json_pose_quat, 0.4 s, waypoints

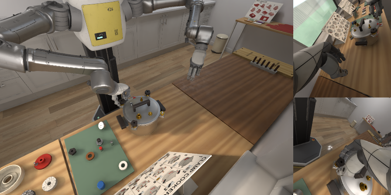R 471 -128 159, 1 -1 -100, -36 93 -1, 40, tips 14 23 134, 26 79 136, 7 79 136, -11 43 71. L 603 271 232, 0 0 -100, -57 82 0, 32, tips 15 -27 135, 26 -74 136, 7 -75 136, -11 -43 71. Base. Camera 956 -342 703, -55 44 -71, 61 79 2
{"right": {"position": [0.471, -0.128, 0.159], "rotation": [0.006, -0.184, 0.983, -0.004], "gripper": 0.040, "thumb": [0.014, 0.023, 0.134], "index": [0.026, 0.079, 0.136], "middle": [0.007, 0.079, 0.136], "ring": [-0.011, 0.043, 0.071]}, "left": {"position": [0.603, 0.271, 0.232], "rotation": [0.000, 0.301, -0.954, 0.002], "gripper": 0.032, "thumb": [0.015, -0.027, 0.135], "index": [0.026, -0.074, 0.136], "middle": [0.007, -0.075, 0.136], "ring": [-0.011, -0.043, 0.071]}, "base": [0.000, 0.000, 0.000]}

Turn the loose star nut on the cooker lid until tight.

{"right": {"position": [0.469, -0.127, 0.159], "rotation": [0.000, -0.589, 0.808, 0.000], "thumb": [0.014, 0.022, 0.134], "middle": [0.007, 0.080, 0.135], "ring": [-0.011, 0.044, 0.071]}, "left": {"thumb": [0.014, -0.027, 0.134], "middle": [0.007, -0.075, 0.135]}}
